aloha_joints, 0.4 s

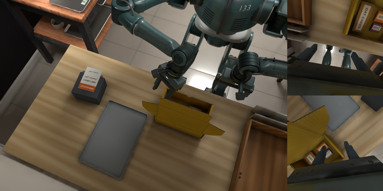R joints 102 30 -94 103 -104 95 -79, 505 -131 135, 36 -21 -91, -49 -87 0, 57. L joints 99 37 -84 111 101 -98 75, 399 120 145, 0 0 -100, 0 -100 0, 110. Torso joints 347. Base. Camera 902 -20 1014, -37 -18 -91, -39 92 -2
[1.731, 0.650, -1.459, 1.942, 1.768, -1.718, 1.315, 1.00, 1.783, 0.530, -1.632, 1.806, -1.807, 1.664, -1.383, 0.52, 0.347, 0.000, 0.000, 0.000]

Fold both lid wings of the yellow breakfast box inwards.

[1.732, 0.649, -1.458, 1.943, 1.768, -1.718, 1.317, 1.00, 1.783, 0.532, -1.632, 1.807, -1.807, 1.665, -1.383, 0.52, 0.347, 0.016, 0.042, -0.118]
